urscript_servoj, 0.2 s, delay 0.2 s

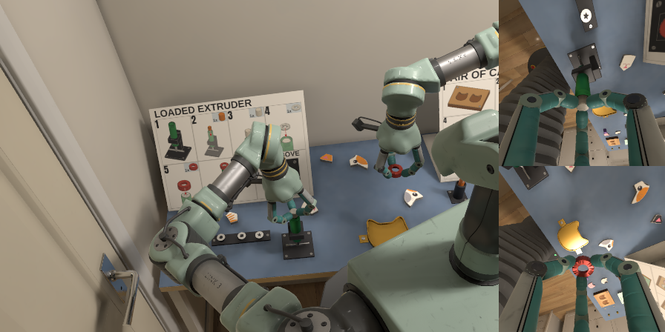R joints 108 44 -117 120 -110 84 -51, 425 -208 211, -1 0 -100, 15 -99 -1, 28, tips 0 -20 146, 20 12 146, -21 11 146. L joints 68 20 -71 94 -140 119 14, 472 36 154, -15 -15 -98, 96 -27 -10, 14, tips 0 16 132, 13 -7 132, -12 -7 132. Torso joints 458. Base. Camera -168 318 1079, 66 -20 -73, -43 -89 -14
servoj([1.8821, 0.7661, -2.0424, 2.0949, -1.9202, 1.4726, -0.8815]) # right
rq_move(205) # right
set_thumb([0.000, -0.020, 0.146]) # right
set_index([0.020, 0.012, 0.146]) # right
set_middle([-0.021, 0.011, 0.146]) # right
servoj([1.1892, 0.3526, -1.2389, 1.6327, -2.4348, 2.0738, 0.2507]) # left
rq_move(231) # left
set_thumb([0.000, 0.016, 0.132]) # left
set_index([0.013, -0.007, 0.132]) # left
set_middle([-0.012, -0.007, 0.132]) # left
set_torso([0.458])
set_base([0.000, 0.000, 0.0000])

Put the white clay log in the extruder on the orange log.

rq_move(231) # right
set_thumb([0.000, -0.010, 0.143]) # right
set_index([0.009, 0.006, 0.142]) # right
set_middle([-0.009, 0.005, 0.141]) # right
servoj([1.1856, 0.3529, -1.2349, 1.6346, -2.4392, 2.0749, 0.2672]) # left
rq_move(229) # left
set_thumb([0.000, 0.018, 0.132]) # left
set_index([0.014, -0.008, 0.132]) # left
set_middle([-0.013, -0.008, 0.132]) # left
set_base([0.000, 0.000, -0.0002])
